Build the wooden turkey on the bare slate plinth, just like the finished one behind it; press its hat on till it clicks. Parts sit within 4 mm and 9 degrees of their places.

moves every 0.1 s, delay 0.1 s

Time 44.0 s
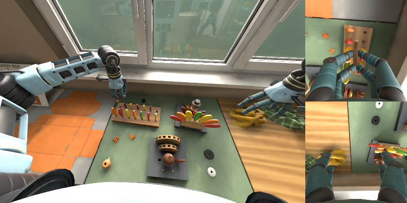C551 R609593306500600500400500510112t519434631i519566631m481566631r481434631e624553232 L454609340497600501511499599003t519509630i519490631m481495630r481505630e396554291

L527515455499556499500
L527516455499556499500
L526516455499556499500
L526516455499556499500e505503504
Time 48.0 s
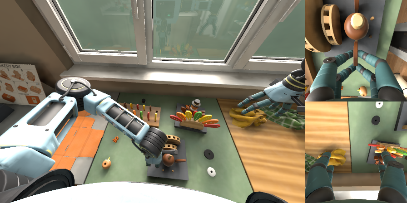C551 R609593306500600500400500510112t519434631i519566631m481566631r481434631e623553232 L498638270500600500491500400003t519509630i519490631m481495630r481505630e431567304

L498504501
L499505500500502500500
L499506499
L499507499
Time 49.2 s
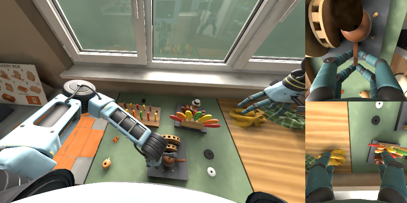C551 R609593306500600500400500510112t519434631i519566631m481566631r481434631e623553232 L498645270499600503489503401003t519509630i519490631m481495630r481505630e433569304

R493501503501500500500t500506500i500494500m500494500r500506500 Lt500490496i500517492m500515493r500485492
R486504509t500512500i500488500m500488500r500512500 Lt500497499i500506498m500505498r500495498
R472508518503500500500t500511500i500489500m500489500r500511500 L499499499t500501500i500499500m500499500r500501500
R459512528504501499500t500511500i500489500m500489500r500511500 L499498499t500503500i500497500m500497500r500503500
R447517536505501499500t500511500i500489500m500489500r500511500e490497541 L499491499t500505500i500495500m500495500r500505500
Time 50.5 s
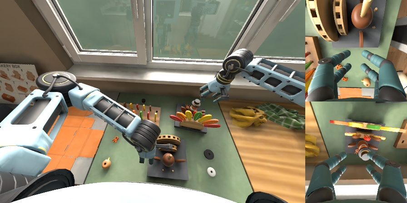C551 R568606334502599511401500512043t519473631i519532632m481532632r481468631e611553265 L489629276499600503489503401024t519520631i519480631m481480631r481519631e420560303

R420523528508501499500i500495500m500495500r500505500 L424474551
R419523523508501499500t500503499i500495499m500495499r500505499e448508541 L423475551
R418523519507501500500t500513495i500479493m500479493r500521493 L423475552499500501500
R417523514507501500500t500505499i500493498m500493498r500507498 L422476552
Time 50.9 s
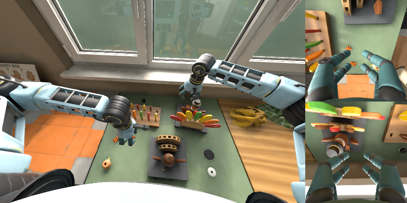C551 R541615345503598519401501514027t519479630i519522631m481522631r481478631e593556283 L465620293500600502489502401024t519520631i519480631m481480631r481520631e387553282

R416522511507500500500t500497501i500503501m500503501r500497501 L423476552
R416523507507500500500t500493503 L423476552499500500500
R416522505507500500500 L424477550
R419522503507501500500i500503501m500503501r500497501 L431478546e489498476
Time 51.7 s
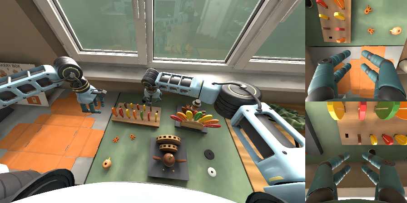C551 R495628350505595530401501515027t519478631i519522631m481522631r481478631e556563293 L426608321501600500489500401024t519520631i519480631m481480631r481520631e375552263

R473513500
R487510500502500500500
R494507499
R499505499
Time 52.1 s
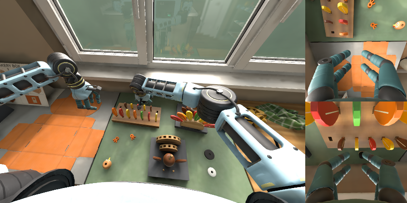C551 R484633351506594533401500516027t519478631i519522631m481522631r481478631e545566291 L421607324500600500489500401024t519520631i519480631m481480631r481520631e375552262

R500503499 L501500499
R501502499
hold
hold
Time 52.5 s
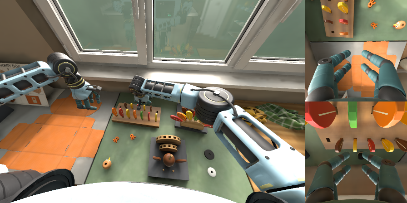C551 R483634351506594534401500516027t519478631i519522631m481522631r481478631e543567291 L421607324500600500489500401024t519520631i519480631m481480631r481520631e375552262

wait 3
R502499499 L502499499
R503499499
L503498499
hold
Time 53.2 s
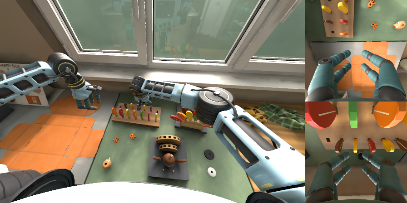C551 R484635351506594534401500516027t519478631i519522631m481522631r481478631e544567291 L422607324500600500489500401024t519520631i519480631m481480631r481520631e375552263

R502499498
L501499498
hold
hold
R501507498t500505500i500496500m500496500r500504500
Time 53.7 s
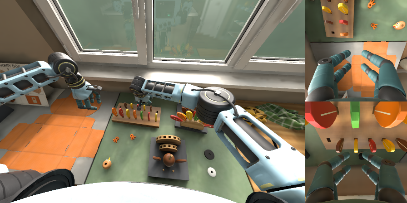C551 R484634351506594534401500516027t519478631i519522631m481522631r481478631e544567291 L422607324500600500489500401024t519520631i519480631m481480631r481520631e375552263

R501515498
R501519498t500505500i500496500m500496500r500504500
R501516498t500506500i500496500m500496500r500504500
R501510498t500505500i500496500m500496500r500504500
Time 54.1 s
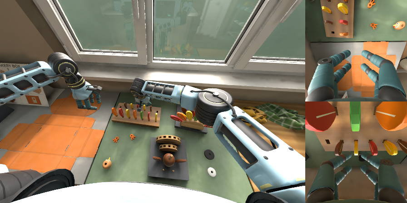C551 R484638351506594534401500516019t519483631i519518631m481518631r481482631e543569291 L422607324500600500489500401024t519520631i519480631m481480631r481520631e375552263

Rt500506500i500496500m500496500r500504500
Rt500506500i500496500m500496500r500504500
Rt500506500i500496500m500496500r500504500
Ri500496500m500496500r500504500
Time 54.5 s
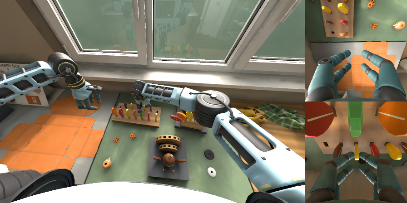C551 R484640351506594534401500516008t519490631i519514631m481514631r481486631e543570290 L422607324500600500489500401024t519520631i519480631m481480631r481520631e375552263

Rt500500499i500501500m500496500r500504500
R501500499m500496500r500504500
Ri500500499m500496500r500504500
Rm500496500r500504500
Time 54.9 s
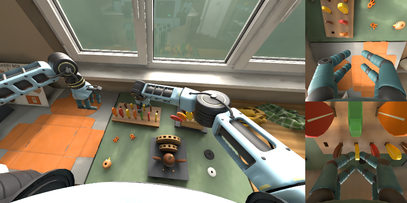C551 R484641351506594534401500516008t519491631i519515631m481509631r481491631e543570290 L422607324500600500489500401024t519520631i519480631m481480631r481520631e375552263

Ri500498500m500499500r500501500
Rt500506497i500490496m500492496r500508496
Rt500511495i500482492m500484491r500516491
Rt500514493i500478489m500480488r500520488
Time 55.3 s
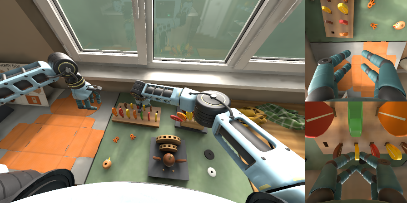C551 R484641351506594534401500516005t519492630i519513631m481506630r481494630e543570290 L422607324500600500489500401024t519520631i519480631m481480631r481520631e375552263

Ri500479490
R501498499
R501491499
R501481499
R501462498501499500500
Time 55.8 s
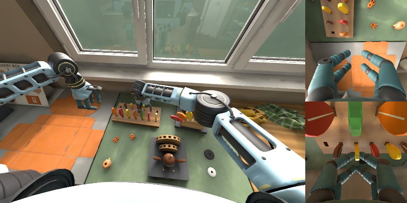C551 R484639351505594534401500516003t519493630i519512630m481505630r481495630e543569291 L422607324500600500489500401024t519520631i519480631m481480631r481520631e375552263

R501445498503496500500
R504434497505493500500
R508431495507489499500
R524439488511482499500
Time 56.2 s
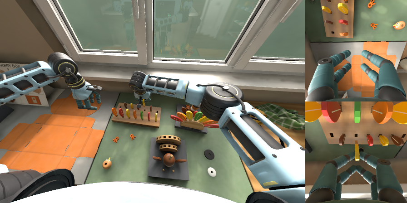C551 R485621350503592538400500510003t519493630i519512630m481505630r481495630e550561293 L422607324500600500489500401024t519520631i519480631m481480631r481520631e375552263

R542451480515476500500
R562467471519470501500e604477485
R577481463521466503500e619488467
R583493456522464506500e625498445
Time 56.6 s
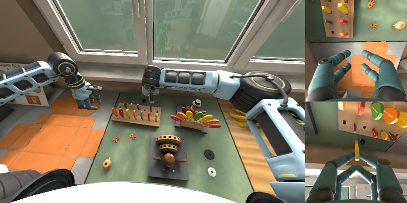C552 R496609346493585552401500486003t519493630i519512630m481505630r481495630e568554292 L422607324500600500489500401024t519520631i519480631m481480631r481520631e376552262

R583500449521462508500e623508421
R579504442521461510500e613512396
R572505437520462512500e593513380 L500500499
R556503442516468512500e566508389
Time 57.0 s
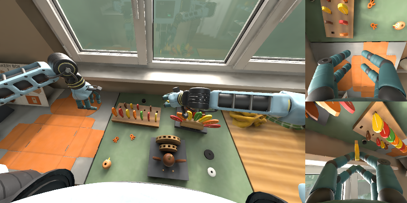C551 R520608332464570561414500449003t519493630i519512630m481505630r481495630e605554272 L421607324500600500489500401024t519520631i519480631m481480631r481520631e375552262

R539502450513475511500
R527501460509480509500
R521502465508483508500
R520501468507484508500
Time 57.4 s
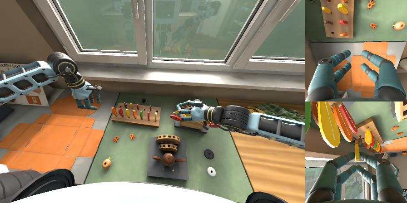C551 R533609316440557556432500427003t519493630i519512630m481505630r481495630e622556242 L421606324500600500489500401024t519520631i519480631m481480631r481520631e375552263

R519502467507485509500
R518502466506485509500
R517502465506485509500
R515501465506485510500
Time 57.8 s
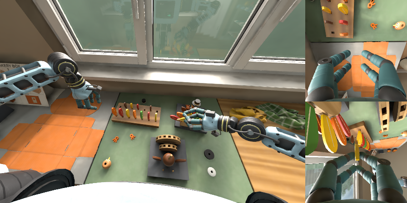C551 R539610305426548547446499416003t519493630i519512630m481505630r481495630e624559222 L421606324500600500489500401024t519520631i519480631m481480631r481520631e375552263

R516504460507482511500e496503466
R520510449507476515500e496500472
R522519442507472518500e499496489
R521531448506473519500e503497514
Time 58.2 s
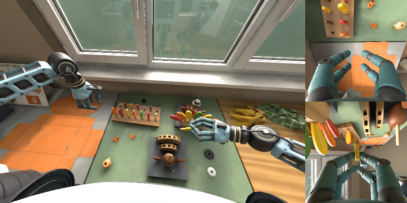C551 R543612292414537534463499407003t519493630i519512630m481505630r481495630e623559213 L421606324500600500489500401024t519520631i519480631m481480631r481520631e375552263

R516541462505477517500
R508550479504483512500
R500551490502488508500e499518557
R494541496501493504500
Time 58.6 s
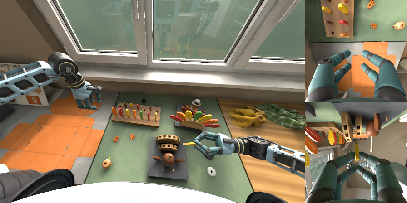C551 R547624281403520514486500401003t519493630i519512630m481505630r481495630e624560221 L421607324500600500489500401024t519520631i519480631m481480631r481520631e375552263

R491528498500496502500
R492515499
R494508499
hold
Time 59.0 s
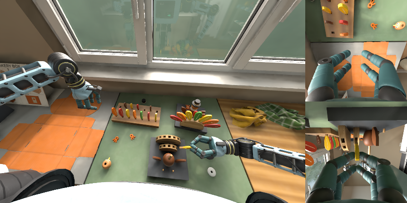C551 R545633280402517509491500400003t519493630i519512630m481505630r481495630e623565233 L421606324500600500489500401024t519520631i519480631m481480631r481520631e375552263

R497502500
hold
hold
hold
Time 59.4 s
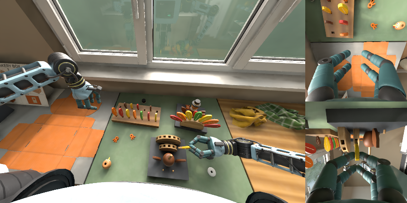C551 R544634280402517509491500400003t519493630i519512630m481505630r481495630e623565233 L421606324500600500489500401024t519520631i519480631m481480631r481520631e375552263

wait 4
R499500499
hold
hold
hold
R497499499
R495499499
R494500499
R494501499
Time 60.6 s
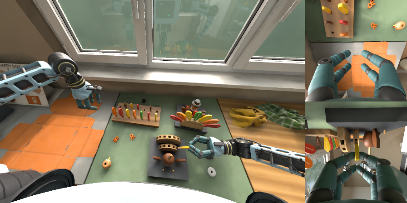C551 R543634280402517509491500400003t519493630i519512630m481505630r481495630e623565234 L421606324500600500489500401024t519520631i519480631m481480631r481520631e375552263

R494502500
R494503500
R492504501500499500500
R491506501499498501500
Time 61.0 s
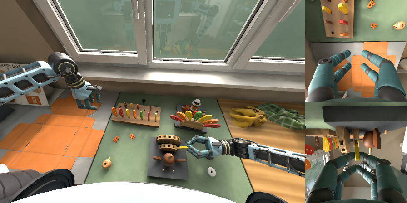C551 R541634280402517509491500400003t519493630i519512630m481505630r481495630e623566235 L421606324500600500489500401024t519520631i519480631m481480631r481520631e375552263

R489506502
R489507502499498501500
R492505501
hold
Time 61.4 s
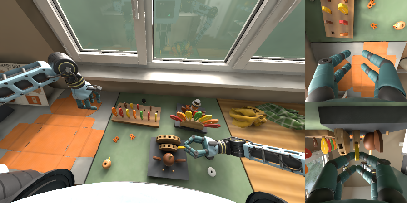C551 R538636281402516507493499400003t519493630i519512630m481505630r481495630e622568238 L421606324500600500489500401024t519520631i519480631m481480631r481520631e375552263

hold
hold
hold
Rt500509497i500484493m500486493r500514493
R499499499t500503499i500494498m500495498r500505498
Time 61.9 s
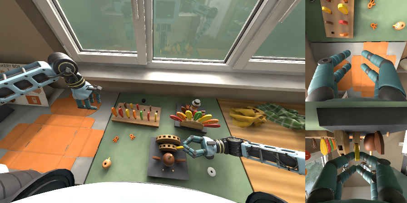C551 R537637281402516506494499400003t519493630i519512630m481505630r481495630e621569239 L421606324500600500489500401024t519520631i519480631m481480631r481520631e375552263

Rt500499500i500501500m500501500r500499500
R500499499t500497500i500503500m500503500r500497500
R505496499t500495500i500505500m500505500r500495500
R511491498t500487500i500512500m500513500r500487500
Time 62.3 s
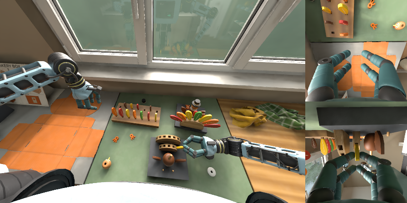C551 R537637281402517506494499400007t518491630i519514631m481507630r481493630e621569239 L421606324500600500489500401024t519520631i519480631m481480631r481520631e375552263

R514482498500502499500i500509501m500513501r500487501
R512474501500506497500t500493501i500504501
R500472512499513492500
R486474525498521487500i500499500
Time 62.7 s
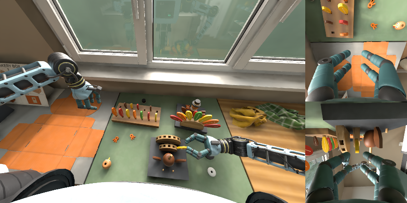C551 R541633281402518508492499400028t518479630i519523631m481519631r481480631e623566234 L421606324500600500489500401024t519520631i519480631m481480631r481520631e375552263

R469478541495530481500
R458481553492538477500m500501500r500499500
R454482559490541477500t500499500e495492544
R456483559489541479500
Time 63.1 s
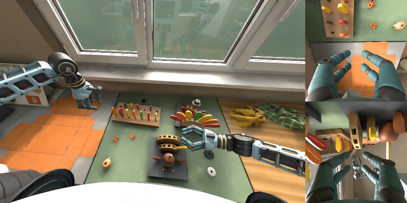C551 R534627292412535531466498406028t518479631i519522631m481521631r481479631e624562229 L421606324500600500489500401024t519520631i519480631m481480631r481520631e375552263

R458485558487541480500
R456490560482542479500
R451490564479544480500
R447491567476546481500
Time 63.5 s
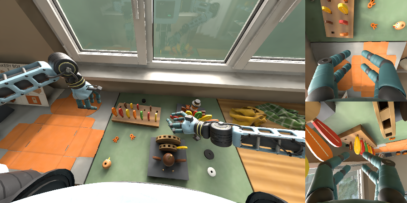C551 R521622312441557557429497429029t518478631i519522631m481522631r481478631e618558255 L421607324500600500489500401024t519520631i519480631m481480631r481520631e375552263

R444491567474546484500
R443492565473546488500
R446495558473543492500
R453501549475538496500
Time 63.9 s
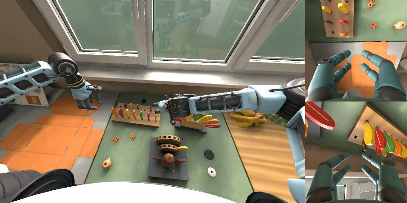C551 R506621337486582555403499477029t518478631i519522631m481522631r481478631e579551289 L421607324500600500489500401024t519520631i519480631m481480631r481520631e375552262

R464511536480531499500
R477524521485523501500
R488531510491515501500
R495530503495509501500
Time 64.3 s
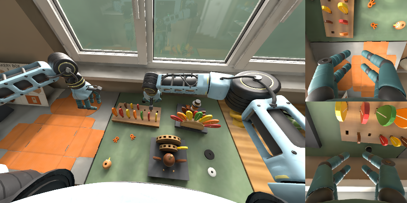C552 R496624348503592539400500508029t518478631i519522631m481522631r481478631e562555293 L422607324500600500489500401024t519520631i519480631m481480631r481520631e375552262

R499523500
R500515499
R500509499
R500506499
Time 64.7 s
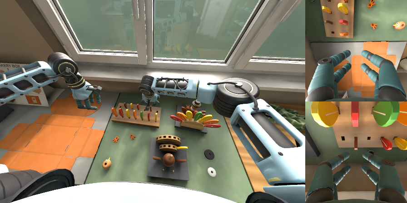C551 R495632349506594534401500515029t518478631i519522631m481522631r481478631e556561293 L422607324500600500489500401024t519520631i519480631m481480631r481520631e375552263

hold
hold
hold
hold
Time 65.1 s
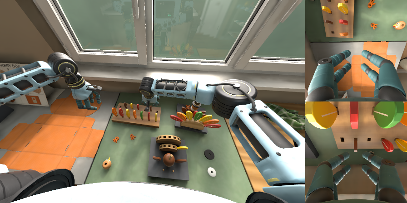C551 R494634349506594534401500515029t518478631i519522631m481522631r481478631e556562293 L422607324500600500489500401024t519520631i519480631m481480631r481520631e375552263

hold
hold
R502499498
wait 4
R501509500499500501500t500505500i500494500m500495500r500505500
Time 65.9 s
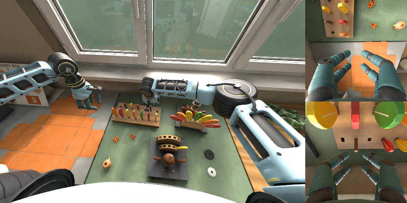C551 R495634349506594534401500515029t518478631i519522631m481522631r481478631e556561293 L422607324500600500489500401024t519520631i519480631m481480631r481520631e375552263

R502517500
R502521500t500505500m500495500r500505500
R501518499499500500500t500505500i500494500m500495500r500505500
R501512499t500505500i500494500m500495500r500505500
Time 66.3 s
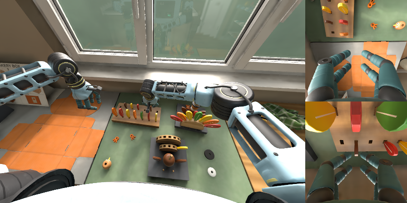C551 R495638349505594533401500515018t518483631i519517631m481517631r481483631e556564293 L422607324500600500489500401024t519520631i519480631m481480631r481520631e375552263

Rt500505500i500494500m500495500r500505500
Rt500505500i500494500m500495500r500505500
Rt500505500i500494500m500495500r500505500
Rt500501500i500499500m500495500r500505500
